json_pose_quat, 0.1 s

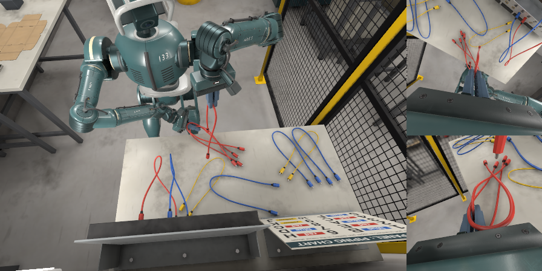R 270 174 45, 17 80 -57, 98 -20 0, 5. L 406 228 403, 2 0 -100, 29 -96 0, 5. Base. Camera 793 185 887, -49 1 -87, 7 100 -2
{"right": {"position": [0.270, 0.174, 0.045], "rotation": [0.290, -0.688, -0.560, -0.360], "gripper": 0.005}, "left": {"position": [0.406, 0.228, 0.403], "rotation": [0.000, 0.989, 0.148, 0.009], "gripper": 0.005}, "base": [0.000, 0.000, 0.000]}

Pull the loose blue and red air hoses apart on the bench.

{"right": {"gripper": 0.000}, "left": {"gripper": 0.000}}
